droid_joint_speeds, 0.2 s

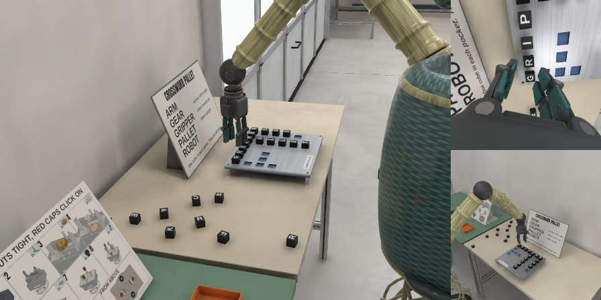R joints 139 11 12 103 -24 -40 120, 748 -200 121, 0 0 -100, -99 15 0, 42. Torso joints 633. Base. Camera -72 1139 833, 49 -76 -43, -85 -52 -4

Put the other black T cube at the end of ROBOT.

[-0.21, -0.12, 0.45, -0.26, -0.26, -0.20, -0.65, 0.62, -0.001, 0.000, 0.000, 0.00]
